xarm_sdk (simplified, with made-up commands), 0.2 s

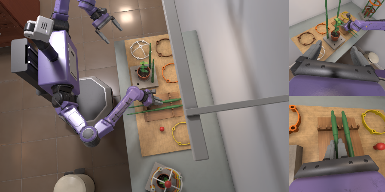R 624 -303 44, 73 -18 -66, 2 -96 27, 13. L 412 42 309, 52 -62 -59, -76 -65 0, 94. Base. Camera 498 -697 1477, 2 30 -95, 99 -14 -2
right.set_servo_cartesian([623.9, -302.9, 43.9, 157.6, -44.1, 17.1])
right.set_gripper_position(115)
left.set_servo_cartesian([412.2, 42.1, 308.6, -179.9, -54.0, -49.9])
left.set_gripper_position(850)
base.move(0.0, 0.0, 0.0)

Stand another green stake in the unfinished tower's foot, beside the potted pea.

right.set_servo_cartesian([624.0, -303.0, 59.3, 157.6, -44.1, 17.0])
right.set_gripper_position(2)
left.set_servo_cartesian([412.3, 42.1, 308.5, -179.9, -54.0, -49.9])
base.move(-0.1, 0.0, 0.0)
